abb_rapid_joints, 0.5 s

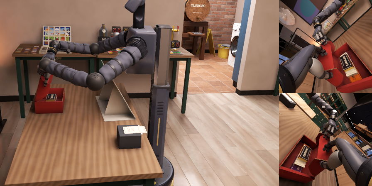R joints 62 27 -53 71 106 -63 -67, 619 -34 206, 16 39 -91, -3 92 39, 41, tips 12 17 124, 23 71 125, 7 74 124, -10 41 59, -22 40 54. L joints 58 43 -54 84 110 -56 -63, 603 130 203, 22 -35 -91, -13 91 -39, 69, tips 13 -2 124, 24 -84 126, 7 -88 125, -9 -41 62, -22 -40 56. Torso joints 683. Base. Camera 197 1906 790, -9 -93 -35, -100 7 5
T_ROB_R: MoveAbsJ [61.7,26.7,-53.0,71.5,106.4,-63.3,-67.5], vmax, fine, tool0;
T_ROB_R: g_MoveTo 40.5;
T_ROB_R: Set_thumb [12.1,16.7,124.1];
T_ROB_R: Set_index [23.5,70.6,125.2];
T_ROB_R: Set_middle [6.7,73.8,124.3];
T_ROB_R: Set_ring [-10.2,41.3,59.4];
T_ROB_R: Set_little [-21.6,40.5,54.1];
T_ROB_L: MoveAbsJ [57.7,43.4,-53.7,83.8,110.3,-56.1,-63.3], vmax, fine, tool0;
T_ROB_L: g_MoveTo 69.2;
T_ROB_L: Set_thumb [13.1,-1.6,124.0];
T_ROB_L: Set_index [23.6,-84.2,125.5];
T_ROB_L: Set_middle [6.7,-87.6,125.1];
T_ROB_L: Set_ring [-9.5,-40.7,62.1];
T_ROB_L: Set_little [-21.6,-39.5,56.0];
Set_torso [682.9];
Set_base [0.0,0.0,0.0];

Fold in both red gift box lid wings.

T_ROB_R: MoveAbsJ [58.3,25.9,-49.4,69.1,112.3,-67.1,-76.9], vmax, fine, tool0;
T_ROB_R: g_MoveTo 28.7;
T_ROB_R: Set_thumb [15.2,21.0,124.1];
T_ROB_R: Set_index [23.5,71.8,125.4];
T_ROB_R: Set_middle [6.6,75.8,125.0];
T_ROB_R: Set_ring [-10.0,40.5,63.4];
T_ROB_R: Set_little [-20.7,39.9,57.4];
T_ROB_L: MoveAbsJ [56.1,42.3,-51.9,81.8,114.5,-60.5,-70.4], vmax, fine, tool0;
T_ROB_L: g_MoveTo 55.7;
T_ROB_L: Set_thumb [15.2,-7.4,124.7];
T_ROB_L: Set_index [23.6,-84.8,125.5];
T_ROB_L: Set_middle [5.8,-89.0,125.7];
T_ROB_L: Set_ring [-10.3,-40.6,64.4];
T_ROB_L: Set_little [-21.0,-39.3,57.6];
